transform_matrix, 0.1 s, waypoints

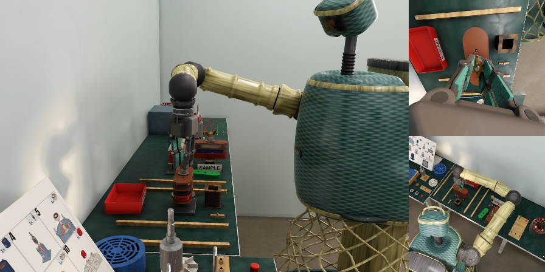R 621 122 162, 0 0 -100, -87 49 0, 20. Base. Camera 676 1158 534, -11 -96 -27, -99 11 2
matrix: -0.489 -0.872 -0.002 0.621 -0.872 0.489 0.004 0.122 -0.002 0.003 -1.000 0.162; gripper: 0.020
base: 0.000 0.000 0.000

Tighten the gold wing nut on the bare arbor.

matrix: -0.475 -0.880 0.002 0.620 -0.880 0.475 0.001 0.120 -0.002 -0.001 -1.000 0.162; gripper: 0.000
base: 0.000 0.000 -0.001
